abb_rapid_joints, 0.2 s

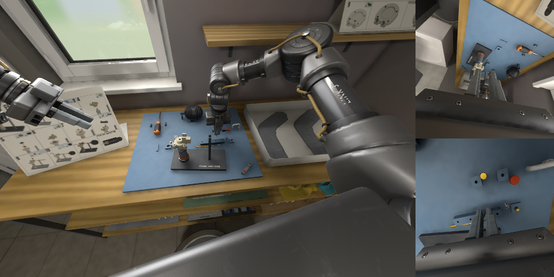R joints 105 20 -123 89 -62 14 -11, 571 -199 886, 0 0 -100, -17 -99 0, 7. L joints 121 51 -103 105 -62 40 69, 505 232 1127, 0 -56 -83, 100 0 0, 18. Torso joints 707. Base. Head -16 50. Camera 125 -22 1399, 62 -18 -76, -28 -96 0
T_ROB_R: MoveAbsJ [104.8,19.5,-123.5,89.3,-61.8,14.2,-11.2], vmax, fine, tool0;
T_ROB_R: g_MoveTo 7.4;
T_ROB_L: MoveAbsJ [121.3,50.8,-103.0,105.0,-62.4,39.6,68.7], vmax, fine, tool0;
T_ROB_L: g_MoveTo 17.6;
Set_torso [706.5];
Set_base [0.0,0.0,0.0];
Set_head [-16.0,49.6];

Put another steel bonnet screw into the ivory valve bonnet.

T_ROB_R: MoveAbsJ [107.3,17.3,-120.6,92.2,-64.2,15.6,-4.9], vmax, fine, tool0;
T_ROB_R: g_MoveTo 0.0;
T_ROB_L: MoveAbsJ [121.2,50.9,-103.1,105.0,-62.3,39.4,68.7], vmax, fine, tool0;
Set_torso [708.1];
